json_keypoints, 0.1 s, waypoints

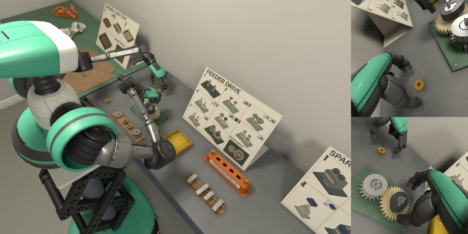R 409 36 99, 0 -1 -100, 100 1 0, 67, tips 15 5 124, 24 86 125, 7 87 125, -10 41 60, -22 39 54. L 564 171 50, 1 -1 -100, -17 99 -1, 68, tips 15 -5 124, 24 -88 126, 6 -88 126, -10 -40 66, -22 -39 59. Base. Camera -30 -687 938, 43 51 -75, 76 -65 0
{"right": {"points": [409.0, 38.1, 218.5, 365.8, 35.9, 98.5, 452.5, 36.8, 98.6], "thumb": [15.5, 4.7, 124.3], "index": [24.3, 85.9, 125.4], "middle": [6.5, 86.7, 125.4], "ring": [-10.2, 41.2, 59.6], "little": [-22.2, 39.5, 54.0]}, "left": {"points": [563.4, 171.5, 169.9, 556.7, 213.8, 49.5, 571.8, 127.2, 50.3], "thumb": [15.3, -5.3, 124.5], "index": [24.2, -88.2, 125.6], "middle": [6.0, -88.3, 125.8], "ring": [-9.7, -40.1, 65.6], "little": [-21.6, -39.3, 59.4]}, "base": [0.0, 0.0, 0.000]}

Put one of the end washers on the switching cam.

{"right": {"points": [391.5, 30.6, 234.3, 348.6, 19.8, 114.7, 433.0, 38.5, 114.0], "thumb": [15.5, 5.6, 124.3], "index": [24.4, 86.6, 125.4], "middle": [6.5, 87.8, 125.4], "ring": [-10.2, 40.5, 64.7], "little": [-21.0, 39.2, 58.4]}, "left": {"points": [563.6, 171.9, 169.6, 557.5, 214.2, 49.1, 571.5, 126.9, 50.1], "index": [24.2, -87.7, 125.6], "middle": [6.1, -87.8, 125.8], "ring": [-9.7, -40.2, 65.5], "little": [-21.4, -39.1, 59.4]}, "base": [0.5, 0.7, 0.000]}
